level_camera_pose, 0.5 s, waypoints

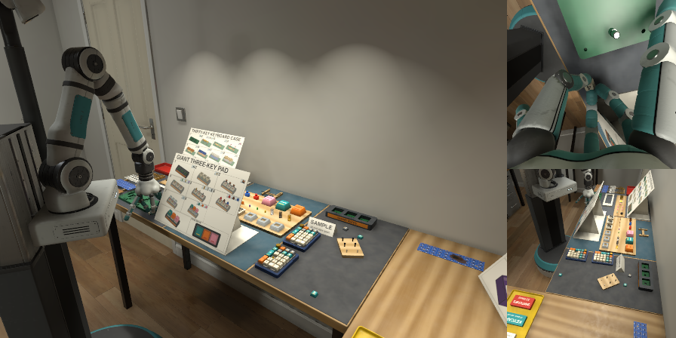R -463 618 1203, -1 100 0, 94 1 -35, 12, tips 0 -14 147, 106 -35 135, 8 11 146, -8 12 147, -109 -36 133. Base. Camera 644, -1 34 94, 100 2 0
R384654551499600500594501465012t500500500i500500500m500500500r500500500l500500500 B500500500

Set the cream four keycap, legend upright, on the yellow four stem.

R382643552499600500594501465010t500501500i504499496r501498499
